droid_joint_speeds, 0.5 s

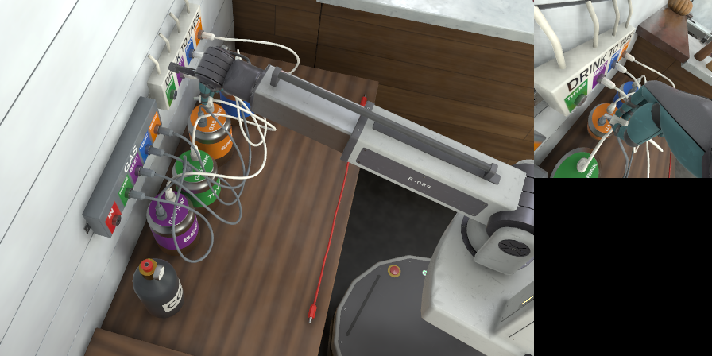R joints -7 97 188 -25 -80 83, 792 26 1079, 16 23 -96, 33 -93 -17, 11, tips 14 34 122, 23 60 122, 6 61 123, -8 29 64, -17 31 56. Torso joints 709. Base. Camera 226 662 2155, 26 -42 -87, -85 -53 0

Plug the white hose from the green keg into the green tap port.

[-0.03, -0.04, 0.056, -0.05, -0.03, 0.21, 1.00, 0.000, 0.000, 0.000, 0.000, 0.000, 0.000, 0.000, 0.000, 0.000, 0.000, 0.000, 0.000, 0.000, 0.000, 0.000, 0.000, 0.000, 0.000, 0.000]
